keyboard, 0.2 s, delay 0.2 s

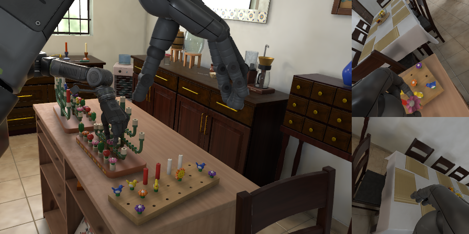R 22 102 378, 0 100 0, 98 0 17, 96, tips 15 -12 123, 21 106 124, 4 106 125, -13 107 122, -28 104 102. L -184 447 963, 1 100 0, -67 0 75, 16, tips 15 -25 124, 15 -67 125, 7 -44 64, -10 -41 57, -22 -41 52. Base. Camera 637, 3 34 94, 100 -8 0

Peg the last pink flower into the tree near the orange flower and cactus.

L> a17 r8 w33 q8 x15 ring -1 -2 -1
